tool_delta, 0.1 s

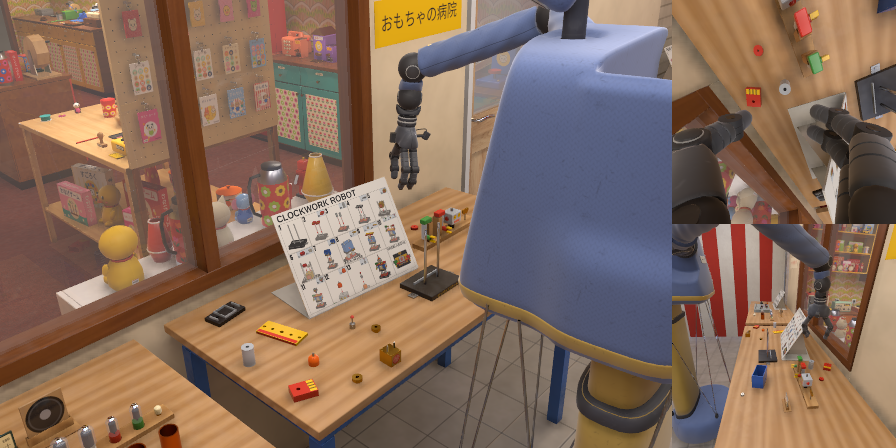R 171 773 1983, -12 99 -4, 28 -1 -96, 75, tips 0 -54 177, 15 43 178, -15 43 178. Base. Camera 1000, -2 42 91, 100 5 0

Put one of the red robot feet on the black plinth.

R492477529501499500486t500512500i500497500m500497500 B500500500
